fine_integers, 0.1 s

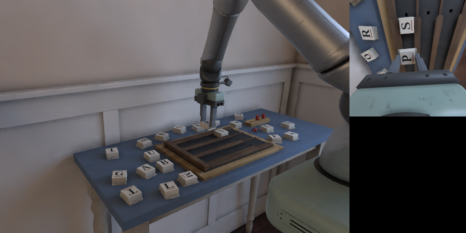R 535 4 887, 0 0 -100, -100 -3 0, 39. Base. Camera -154 639 1212, 78 -55 -31, -57 -82 1
53454,384,88692,-22481,21903,45,3883,0,0,0

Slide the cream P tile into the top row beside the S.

53385,-5812,88045,-22442,22051,-1,2983,-5,16,1
